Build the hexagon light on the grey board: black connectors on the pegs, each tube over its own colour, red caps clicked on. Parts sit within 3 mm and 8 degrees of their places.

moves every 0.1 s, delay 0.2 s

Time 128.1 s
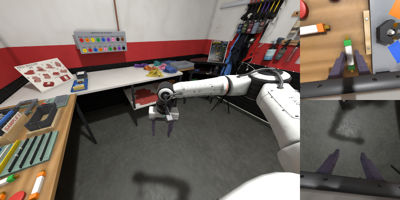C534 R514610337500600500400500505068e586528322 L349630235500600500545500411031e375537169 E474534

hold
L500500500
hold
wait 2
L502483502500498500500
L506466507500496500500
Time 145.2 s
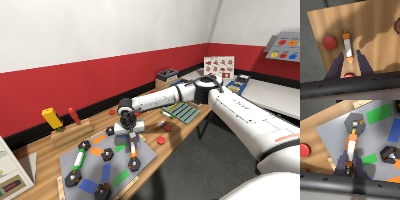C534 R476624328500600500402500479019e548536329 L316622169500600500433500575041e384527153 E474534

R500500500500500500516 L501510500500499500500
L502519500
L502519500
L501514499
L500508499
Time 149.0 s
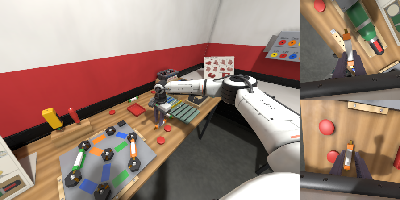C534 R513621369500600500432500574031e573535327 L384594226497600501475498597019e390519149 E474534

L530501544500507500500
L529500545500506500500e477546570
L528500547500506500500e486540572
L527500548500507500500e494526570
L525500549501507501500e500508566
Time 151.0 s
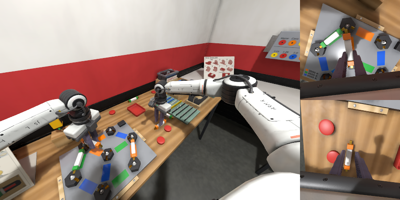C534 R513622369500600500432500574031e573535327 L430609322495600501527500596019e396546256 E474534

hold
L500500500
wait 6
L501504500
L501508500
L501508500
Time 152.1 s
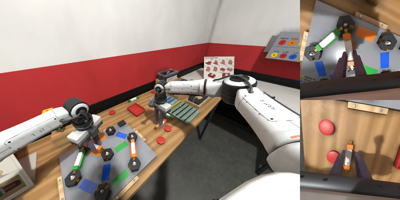C534 R513622369500600500432500574031e573535327 L430617322496600502530499595019e396550255 E474534

L501506500
L501504499
L501502499
L501503500499500499500
L501505500499500498500
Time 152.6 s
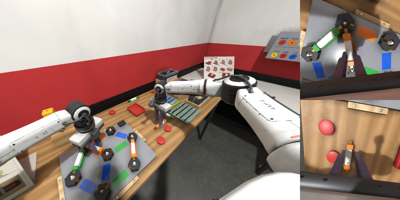C534 R513622369500600500432500574031e573535327 L431621322496600502530499595019e397551255 E474534

L500507500499500497500
L500508500499500496500
L500506500
hold
hold
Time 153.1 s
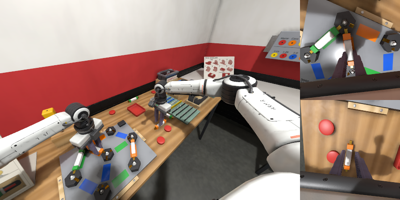C534 R513622369500600500432500574031e573535327 L431624322500600500530500595019e397553255 E474534

R500510500 L500500500500500500516
R501518500
R501519501
R501515501
R500509500
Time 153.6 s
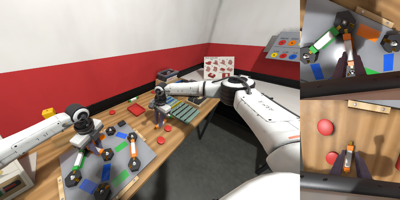C534 R513626369500600500432500574031e572537327 L431624322500600500530500595019e397553255 E474534

hold
hold
R500499500500500500478
hold
hold
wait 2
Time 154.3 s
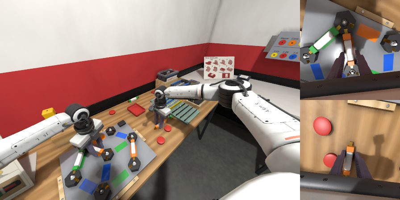C534 R513630369500600500432500574031e571539327 L431624322500600500530500595035e397553255 E474534

hold
hold
hold
R498483499 L500483500
R493466498500501500500 L500468500
R478462495500504500500 L500467500
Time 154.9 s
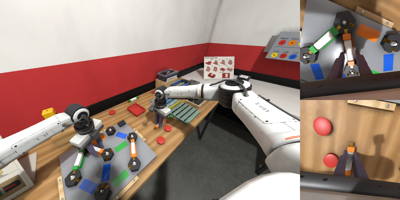C534 R514629369500600500432500574019e571539327 L431624322500600500530500595035e397553255 E474534

R463468493500507500500e473484505 L500475499
R454476492500508499500 L499486500
R453483491500507500500
R460490492500505500500
R472495495500504500500
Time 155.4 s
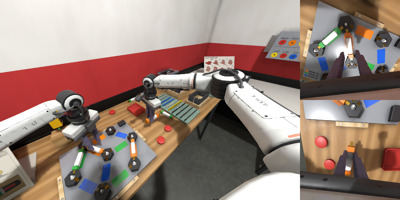C534 R496611366500600500440500580019e562531329 L431610322500600500530500595035e396547255 E474534

R486499498
R496500499
hold
hold
hold
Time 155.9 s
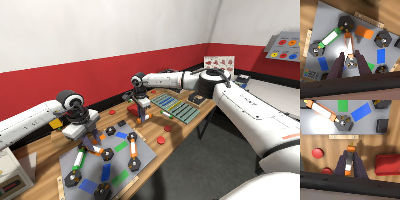C534 R486609363500600500444500583019e551530329 L431610322500600500530500595035e396547255 E474534

hold
B500500504
B500500517
B500500535
R498500500 L498500499 B500500550
R497500500 B500500558
B500500560
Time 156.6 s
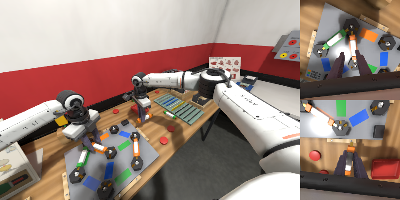C534 R486609364500600500444500583019e551530329 L431610322500600500530500595035e395547255 E474534

B500500555
B500500544
B500500528
R501500500 B500500511
R502500500 L502500501
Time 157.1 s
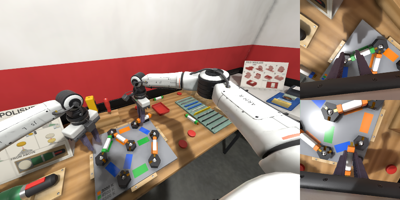C534 R485609364501600500444501583019e551530329 L431610322500600500530499595035e396547255 E474534

hold
L500500500
R500499500
hold
hold
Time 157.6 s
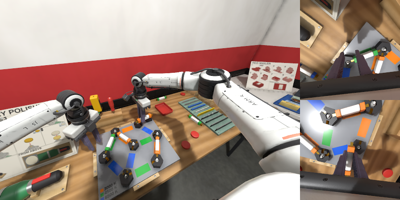C534 R486609364500600500444500583019e551530329 L431610322500600500530500595035e396547255 E474534

R498500500 L500500499500501500506
R487501497500502501500 L500500494500506500500
R474503494499503501500 L500501489500512500500
R465504493499504501500 L500501485500516500500
R460506492500505502500 L500501483500518500500
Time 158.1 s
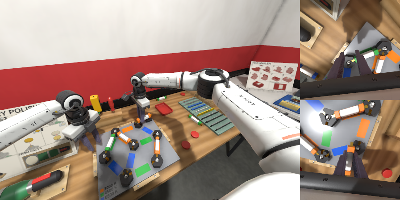C534 R485609364500600500445500583019e549531329 L431610321500600500532500595035e395547255 E474534

R460509492500505502500 L501501483500519500500
R463511493499505502500 L501501483499519500500
R470512494499504502500 L500501483499518500500
R480511496500503502500 L500501483500518500500
R490507498 L501500483500519500500
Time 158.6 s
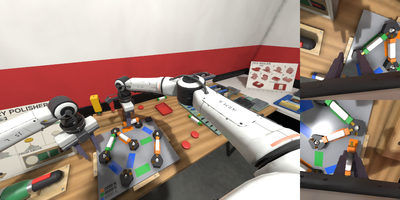C534 R463614359497600497453501588019e530535325 L431611312500600500563500577041e390547249 E474534

L501500483499519500500
L501501483499518500500
L500501483500518500500
L500501483500519500500
L501501483499519500500
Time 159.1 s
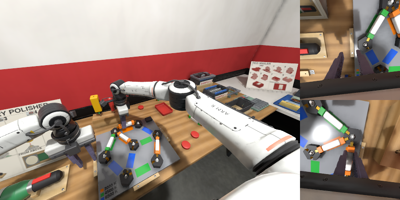C534 R457617358495600497455500589019e525538323 L432611302500600500587500550041e385547243 E474534

L501500483499518500500
L500500483500518499500
L500501483500518499500
L501501483500519500500
L501501484499519500500
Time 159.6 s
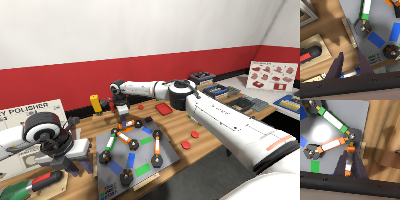C534 R457617358495600497455500589019e525538323 L432611293500600500599500516041e381547237 E474534

L500501484499518500500
L500502483500518500500
L501502484500518500500
L501503484500518500500
L500504484500519500500
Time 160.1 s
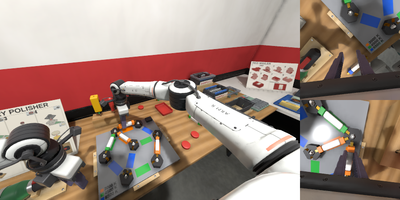C534 R458617358495600497455500589019e525538323 L432612283500600500598500480041e378547231 E474534

L500504484499519500500
L500505485499518500500
L501506486500518500500
L501506486500518500500
L501507486500519500500
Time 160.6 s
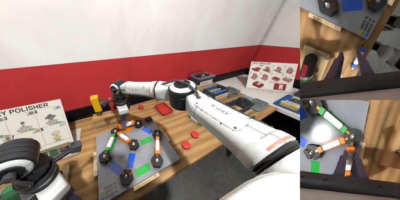C534 R458617358495600497455500589019e525538323 L433614275500600500586500449041e376547226 E474534

L500508486500519500500e497498491
L500509487499518500500
L500509488500518500500
L500509489500515500500
L500507491500511500500
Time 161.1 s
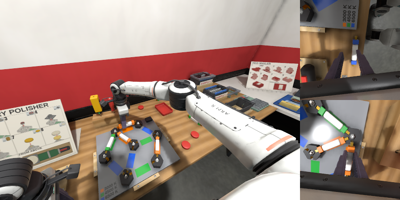C534 R458617358495600497455500589019e525538323 L433618268500600500562500422041e374548221 E474534

L500504496500506500500
hold
hold
hold
R500503500
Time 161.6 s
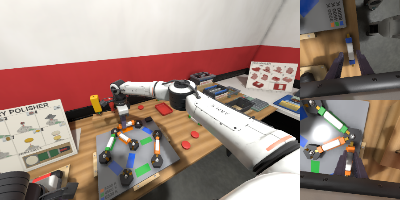C534 R458617358495600497455500589019e525538323 L433622263500600500544500410041e373549218 E474534

R500506499500501500500
R500507499
R500506500
R501504501
hold
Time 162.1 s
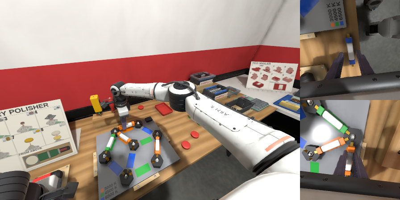C534 R458619357495600497456500590019e525539323 L433621263500600500545500410041e373549218 E474534

R501503501501500499500
R500506500501500498500
R500509499501500497500
R499509499502500497500
R499506499
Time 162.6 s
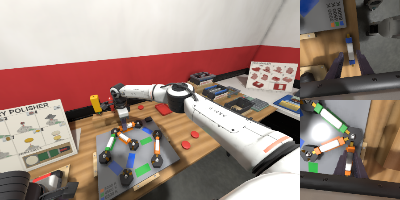C534 R458621358497600498456500590019e524540322 L433621263500600500545500410041e373549218 E474534

R500502500500500499500
hold
hold
R500500500500500500516 L501509499
L502518499
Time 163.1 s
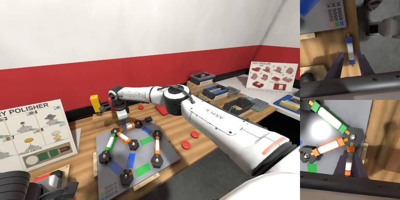C534 R458624358500600500456500590019e521541321 L433621263500600500545500410041e373549218 E474534

L501519499
L501515499
L501508499
L500502500
hold
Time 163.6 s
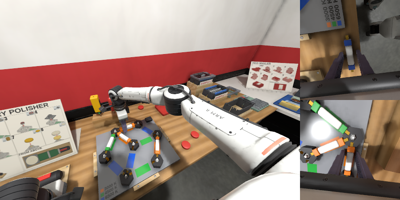C534 R458624358500600500456500590035e521541321 L434629263500600500545500410041e374552218 E474534

L500500500500500500468
hold
hold
hold
hold
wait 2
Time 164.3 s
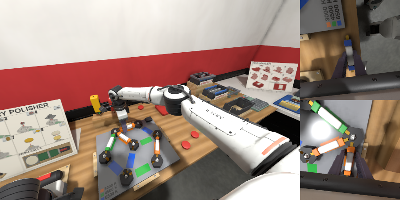C534 R458624358500600500456500590035e521541321 L434629263500600500545500410019e374553218 E474534

hold
R504484501500502500496 L501484502500502500500
R511470502500504500500 L503470505500504500500
R528472506500510500500 L507471511500509500500
R543483509500515500500 L511478518500515501500
R551492511499517500500 L512483522500517501500
R552497510499517500500 L513486523500517501500
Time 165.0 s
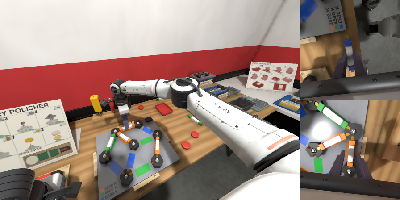C534 R461616358500600500460500592032e530535325 L435621265500600500540500408019e374549222 E474534

R552499509499517500500 L514489524501517501500e512493528
R552499510499517500500e544493501 L515492524501518501500e512492526
R552500511499517499500 L515494525501518500500
R552500510500517499500 L515496526501517500500
R552501510500517500500 L515498526501517501500
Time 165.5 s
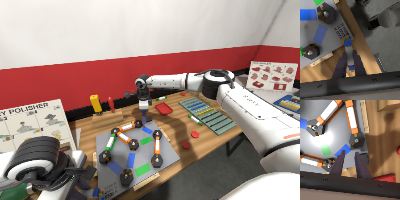C534 R489612364499600500492500600031e557531329 L442613277498600501508501400019e381545237 E474534

R552501511500517500500 L515500526501517501500
R552500511499516499500 L515502526500517501500
R551499510499516499500 L515504525500517501500
R551500510500517500500 L514506524501517501500
R552500510500517500500 L513508522501517501500
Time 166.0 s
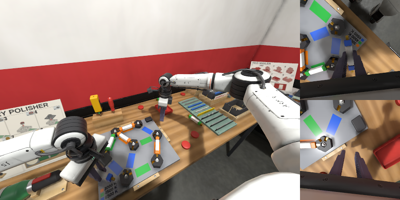C534 R521612371500600500528500596031e579530325 L451612293497600502471501404019e390544250 E474534

R552500510500516499500 L510510518500514501500
R552500511500517499500e522497487 L507510513500510501500
R552501511500517500500 L504505507501506500500
R551503510500517500500
R550510510500517499500
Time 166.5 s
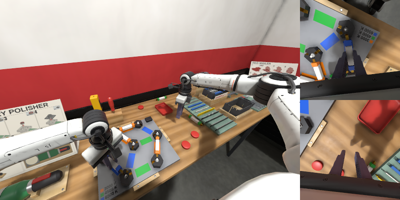C534 R550612377500600500558500582031e595530318 L457616303496600502446500416019e399545258 E474534

R547516510500517499500
R537519508500514500500 L500501500
R526518505500511500500
R513511503501506499500
R504503501
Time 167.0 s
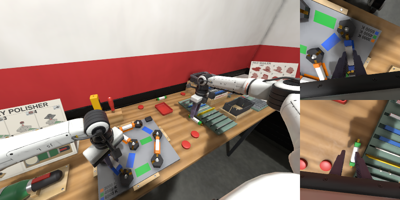C534 R576618382499600500580501560031e602533314 L458616304496600503444501417019e399545258 E474534

hold
R500500500500500500500
hold
hold
L500503500
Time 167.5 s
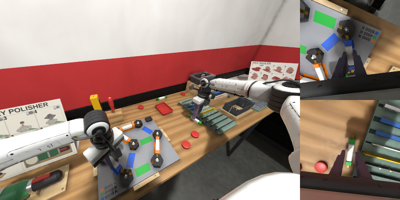C534 R580621383500600500583500555031e602534313 L458616304496600503444501417019e399545259 E474534

L500507500
L500508500
L500506500500499500500
L501504499
L501502499
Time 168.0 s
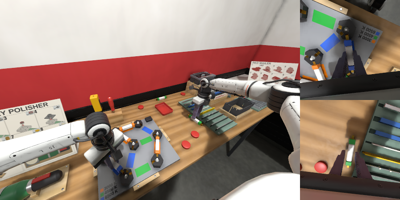C534 R580621383500600500583500555031e602534313 L458619304496600503444500417019e399546258 E474534

L501503499499500499500
L500505500498500498500
L499508500498500498500
L499509501498500497500
L499506500
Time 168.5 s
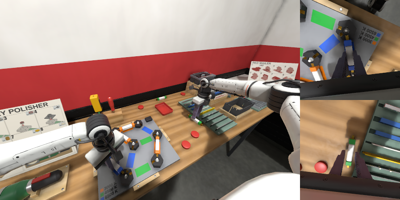C534 R580621383500600500583500555031e602534313 L458621304497600502445500416019e399548258 E474534

L500502500
hold
hold
R500509500 L500501500500500500516
R501518500
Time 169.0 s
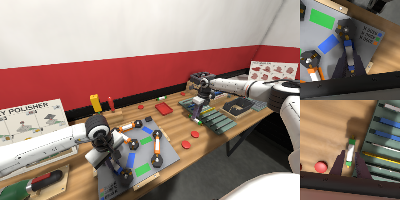C534 R580621383500600500583500555031e602534313 L458623304500600500445500416019e399549258 E474534

R501519500
R501515500
R501508500500501500500
hold
hold
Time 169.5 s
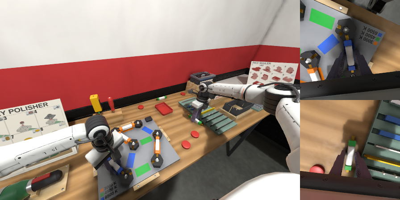C534 R580629382500600500583500555031e601537314 L458624304500600500445500416035e399549258 E474534

R500500500500500500478
hold
hold
hold
hold
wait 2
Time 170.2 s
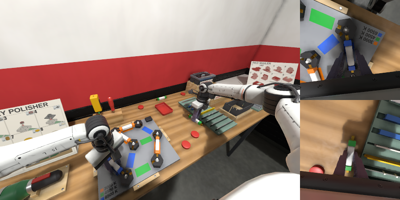C534 R580629383500600500584500555019e601537314 L458624304500600500445500416035e399549258 E474534

hold
R498483498500498500500 L499486498
R494467495500496500500 L495472495
R484465485500491500500 L483472485
R472471474499486500500e513488488 L471480475
R465478469499483501500e511491490 L465488471
R463485467499482501500e507493493 L464493469
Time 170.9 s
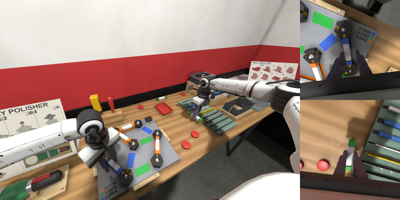C534 R577618379500600500579500561019e604534311 L454615301500600500445500417035e394545255 E474534

R462493466499482501500e504496496 L465496468
R461497465499482501500e501499499 L464497469
R460499465499483501500 L464498469
R460500465499483501500 L464498469
R461500465499483501500 L465498470
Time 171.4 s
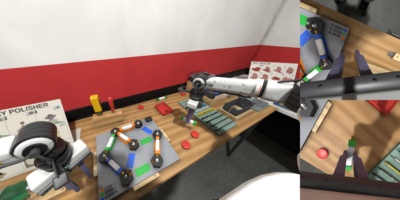C534 R556611361499600500554500584019e608531308 L435611284500600501445501416035e378542233 E474534

R461500465500483501500 L467498471
R461501465500483501500 L474498477
R461500465499483501500 L482499484
R461500466499483502500e478494515 L491500492
R461500466499483502500
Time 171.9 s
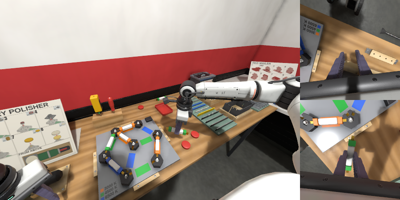C534 R534611341498600500524501597019e603531312 L417609268500600501445501416035e370540208 E474534

R461500465500483501500
R461501465500483501500
R461500466500483502500
R461501465500483501500e461496516
R461504466500483501500e455497514
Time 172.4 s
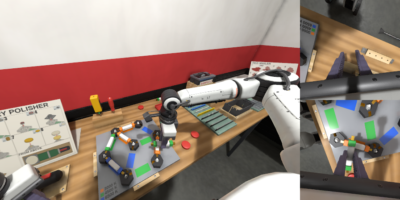C534 R513611322497600499491501600019e588529322 L414610266500600500445500417035e370540205 E474534

R463508468500483501500e456502511
R470511474500486502500e465506507
R479512482500489502500
R490509490500494501500 L500500500
hold
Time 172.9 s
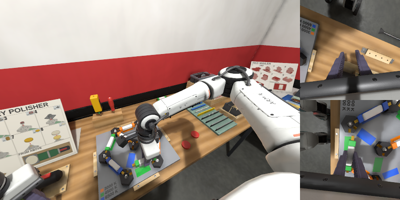C534 R494614305496600498462500593019e565528328 L414609266500600500445500416035e370540205 E474534

hold
hold
hold
R501503500
R501506500
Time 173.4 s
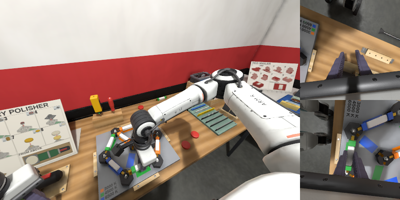C534 R490617301495600498455500590019e561530329 L414610266500600500445500416035e370540205 E474534

R501507500
R501506500
R501504500
R502502501
R501503501500500499500
